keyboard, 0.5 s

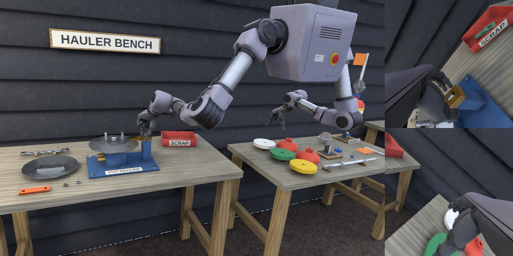R 533 437 1511, 0 100 0, -50 0 87, 96, tips 15 -12 123, 26 105 124, 5 106 125, -16 106 122, -40 102 103. L -191 441 1194, -25 96 -12, 37 -2 -93, 49, tips 15 -15 124, 23 -79 126, 5 -79 125, -11 -40 66, -27 -38 59. Base. Camera 580, 2 31 95, 100 -8 0

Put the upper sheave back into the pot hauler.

L> a1 r59 z6 index 0 -1 0 middle 0 -1 0
